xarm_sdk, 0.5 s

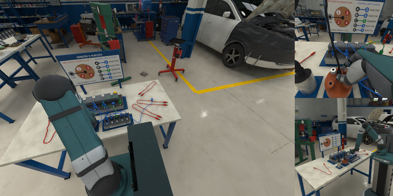R 282 -461 920, 58 -19 -79, -29 -96 1, 9, tips 16 30 124, 15 64 126, 7 44 66. Base. Head -103 45. Camera -77 93 1628, -16 -69 -71, -98 22 0
arm.set_servo_cartesian([282.3, -461.2, 920.0, 179.3, -37.6, -16.5])
arm.set_gripper_position(82)
arm.move_thumb(15.9, 29.9, 123.6)
arm.move_index(15.2, 64.3, 125.6)
arm.move_middle(6.8, 44.2, 65.7)
base.move(0.0, 0.0, 0.0)
head.move(-102.7, 45.1)

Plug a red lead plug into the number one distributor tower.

arm.set_servo_cartesian([269.9, -456.2, 978.8, 179.2, -37.6, -17.4])
arm.set_gripper_position(93)
arm.move_thumb(15.1, 28.3, 124.4)
arm.move_index(15.2, 64.5, 125.5)
arm.move_middle(6.7, 43.7, 71.8)
base.move(-0.1, 0.0, 0.0)
